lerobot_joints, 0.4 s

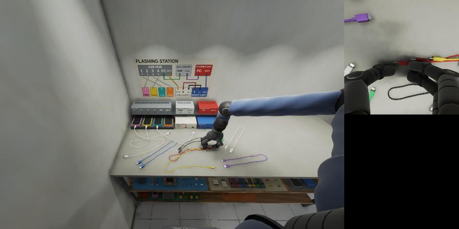R joints 93 61 -118 117 -63 -9 65, 604 -382 9, 1 6 -100, 22 97 6, 27, tips 0 -25 158, 15 25 160, -15 24 160. Torso joints 762. Base. Camera 140 -21 767, 76 -11 -65, -15 -99 0
{"j1.pos": 92.9, "j2.pos": 61.4, "j3.pos": -118.2, "j4.pos": 116.9, "j5.pos": -63.4, "j6.pos": -8.9, "j7.pos": 65.4, "grip.pos": 17, "thumb_x.pos": 0.0, "thumb_y.pos": -25.0, "thumb_z.pos": 158.4, "index_x.pos": 15.2, "index_y.pos": 24.6, "index_z.pos": 160.0, "middle_x.pos": -15.2, "middle_y.pos": 23.6, "middle_z.pos": 160.1, "t1.pos": 761.7, "forward.pos": 0.0, "left.pos": 0.0, "turn_left.pos": 0.0}

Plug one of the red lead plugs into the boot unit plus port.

{"j1.pos": 94.0, "j2.pos": 63.7, "j3.pos": -119.5, "j4.pos": 116.8, "j5.pos": -63.2, "j6.pos": -8.5, "j7.pos": 63.0, "grip.pos": 17, "thumb_x.pos": 0.0, "thumb_y.pos": -24.9, "thumb_z.pos": 158.5, "index_x.pos": 15.2, "index_y.pos": 23.1, "index_z.pos": 159.9, "middle_x.pos": -15.2, "middle_y.pos": 23.1, "middle_z.pos": 160.0, "t1.pos": 759.9, "forward.pos": 0.0, "left.pos": 0.0, "turn_left.pos": 0.0}
